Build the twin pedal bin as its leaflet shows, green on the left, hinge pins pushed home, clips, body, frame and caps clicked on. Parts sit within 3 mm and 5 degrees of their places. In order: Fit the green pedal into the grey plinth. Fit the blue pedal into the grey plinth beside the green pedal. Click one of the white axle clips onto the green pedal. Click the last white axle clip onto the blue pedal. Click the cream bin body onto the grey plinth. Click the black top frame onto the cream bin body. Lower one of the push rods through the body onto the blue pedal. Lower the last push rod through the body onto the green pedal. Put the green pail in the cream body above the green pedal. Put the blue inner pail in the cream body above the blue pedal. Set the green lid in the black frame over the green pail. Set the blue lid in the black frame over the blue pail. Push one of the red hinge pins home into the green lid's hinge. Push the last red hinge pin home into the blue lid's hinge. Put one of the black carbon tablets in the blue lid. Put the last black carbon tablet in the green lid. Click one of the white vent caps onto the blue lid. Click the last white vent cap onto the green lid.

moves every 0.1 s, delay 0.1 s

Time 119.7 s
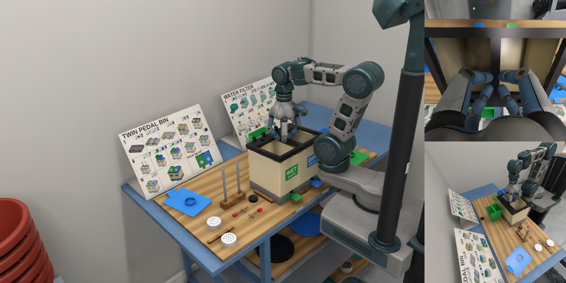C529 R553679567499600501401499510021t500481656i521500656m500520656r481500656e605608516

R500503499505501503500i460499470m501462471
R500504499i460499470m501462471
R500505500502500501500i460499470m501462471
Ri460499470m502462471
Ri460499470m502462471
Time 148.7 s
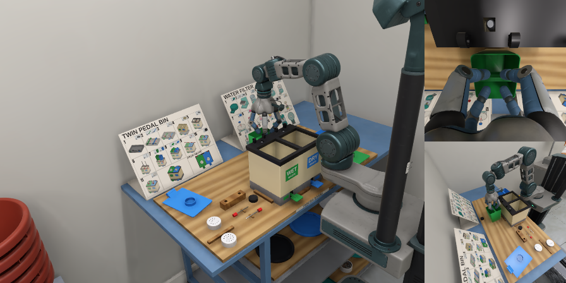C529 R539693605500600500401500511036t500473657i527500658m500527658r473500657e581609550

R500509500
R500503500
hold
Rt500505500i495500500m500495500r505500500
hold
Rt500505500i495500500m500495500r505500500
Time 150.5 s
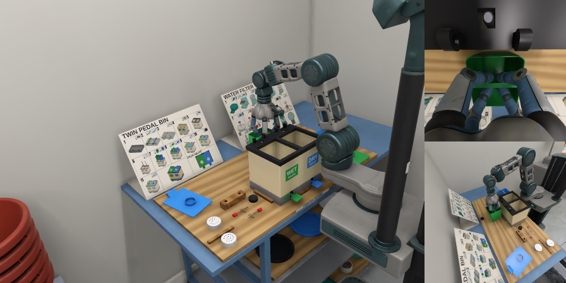C529 R539696605500600500401500511017t500482656i518500657m500518657r482500657e581609551

R500479500
R500467500
R500459499i479500488m500478488r520500489
R500452500t500514493i477500486m500476486r523500487
R501448500t500516491i474500484m500473483r526500484
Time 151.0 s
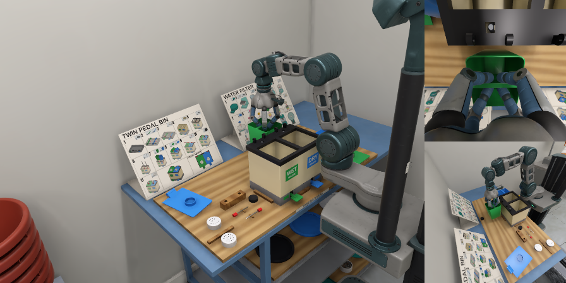C529 R538679605500600500401500511017t500483656i517500657m500518657r482500657e583608548

R500447500t500517491i473500483m500472482r527500483
R500447500
R500448500
R500448499500500500500
R501448496501500500500
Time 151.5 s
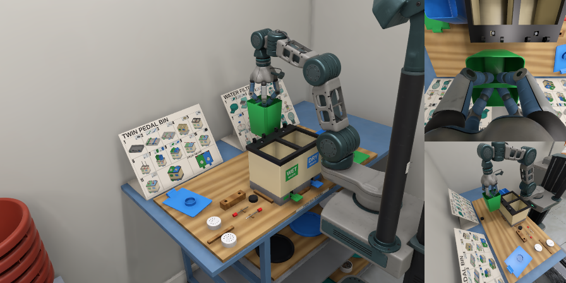C529 R539654605500600500401500511016t500483656i517500657m500518657r482500656e582608550

R502451490501500501500
R503463476501500501500
R504476462501500501500
R503488451500500500500
R502497447498500498500
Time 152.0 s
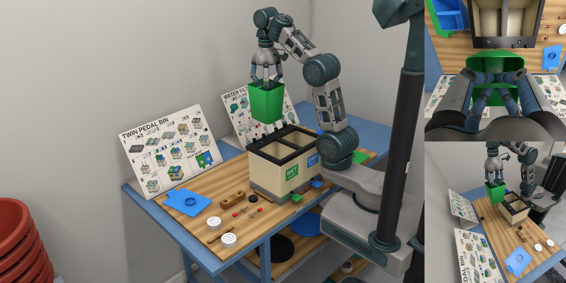C529 R540634593498600503401498512016t500483656i517500657m500518657r482500656e581608548

R502501448497499498500
R503501448
R504500447e515499462
R504502447
R503508453
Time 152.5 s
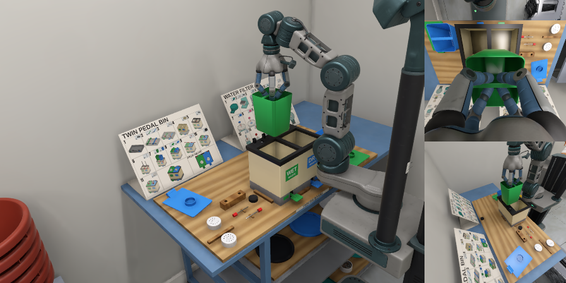C529 R542635566499600501401499511016t500483656i517500657m500518657r482500656e590605527

R504514463
R503518476
R501518486
R500512495
R500504499
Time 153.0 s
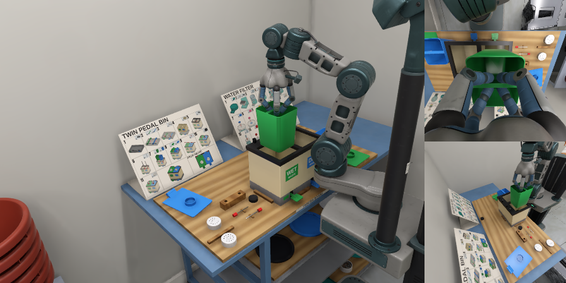C529 R544643551500600500401500511016t500483656i517500657m500518657r482500656e599607515

hold
hold
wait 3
R500507500
R501516499500500499500
R501523499
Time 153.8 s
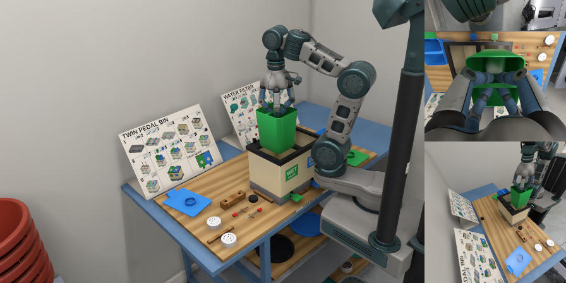C529 R544645551500600500401500511016t500483656i517500657m500518657r482500656e600607514

R501526500
R501529501
R501533501
R501536500
R501536500
